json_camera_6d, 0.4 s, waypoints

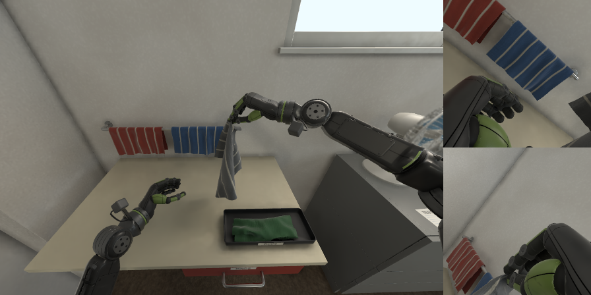R 39 -91 479, -66 35 66, -59 -79 -17, 0, tips 15 43 124, 23 53 126, 5 43 124, -13 47 122, -27 49 109. L -154 147 537, 85 -12 51, 50 50 -71, 46, tips 15 -16 124, 21 -78 126, 4 -77 125, -13 -78 121, -27 -80 109. Base. Head 0 34. Camera 1378, 0 -82 -57
{"right": {"position": [0.039, -0.091, 0.479], "rotation": [-0.467, 0.502, -0.728, -0.588, -0.791, -0.168], "gripper": 0.000, "thumb": [0.015, 0.043, 0.124], "index": [0.023, 0.053, 0.126], "middle": [0.005, 0.043, 0.124], "ring": [-0.013, 0.047, 0.122], "little": [-0.027, 0.049, 0.109]}, "left": {"position": [-0.154, 0.147, 0.537], "rotation": [0.173, -0.857, -0.485, 0.498, 0.501, -0.708], "gripper": 0.046, "thumb": [0.015, -0.016, 0.124], "index": [0.021, -0.078, 0.126], "middle": [0.004, -0.077, 0.125], "ring": [-0.013, -0.078, 0.121], "little": [-0.027, -0.080, 0.109]}, "base": [0.000, 0.000, 0.000], "head": [-0.002, 0.602]}

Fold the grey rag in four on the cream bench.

{"right": {"position": [0.038, -0.089, 0.478], "rotation": [-0.279, 0.548, -0.789, -0.639, -0.719, -0.273], "gripper": 0.000, "thumb": [0.019, 0.071, 0.110], "index": [0.020, 0.034, 0.118], "middle": [0.005, 0.039, 0.120], "ring": [-0.013, 0.048, 0.122], "little": [-0.027, 0.049, 0.109]}, "left": {"position": [-0.157, 0.139, 0.542], "rotation": [0.096, -0.850, -0.518, 0.571, 0.474, -0.671], "gripper": 0.046, "thumb": [0.015, -0.016, 0.124], "index": [0.021, -0.078, 0.126], "middle": [0.004, -0.078, 0.125], "ring": [-0.012, -0.078, 0.121], "little": [-0.027, -0.080, 0.109]}, "base": [0.000, 0.000, 0.000], "head": [-0.002, 0.602]}
